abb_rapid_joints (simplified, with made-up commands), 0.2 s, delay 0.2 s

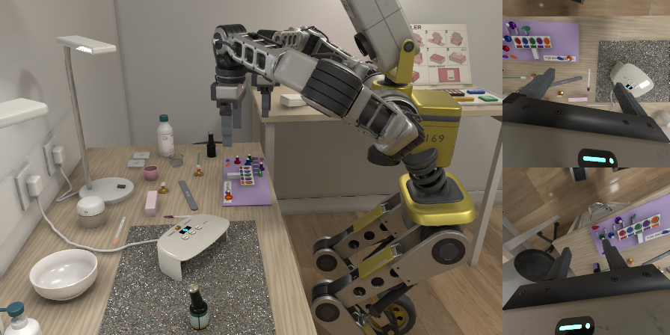R joints 116 38 -93 108 -66 96 -111, 384 -124 913, 0 0 -100, -2 100 0, 58. L joints 135 46 -113 96 121 -98 46, 423 232 966, 0 0 -100, 0 100 0, 110. Torso joints 223. Base. Camera 240 1172 1314, 13 -90 -42, -99 -15 0
T_ROB_R: MoveAbsJ [116.2,37.6,-93.4,107.8,-66.4,95.7,-110.5], v10, fine, tool0;
T_ROB_R: g_MoveTo 58.3;
T_ROB_L: MoveAbsJ [134.5,45.9,-112.9,95.7,120.6,-97.9,45.7], v10, fine, tool0;
T_ROB_L: g_MoveTo 110.0;
Set_torso [222.8];
Set_base [0.0,0.0,0.0];

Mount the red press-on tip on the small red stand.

T_ROB_R: MoveAbsJ [108.8,33.5,-98.1,109.4,-74.8,87.1,-111.4], v300, fine, tool0;
T_ROB_R: g_MoveTo 31.5;
T_ROB_L: MoveAbsJ [134.7,45.8,-112.9,95.5,120.7,-98.0,45.7], v10, fine, tool0;
Set_torso [221.4];
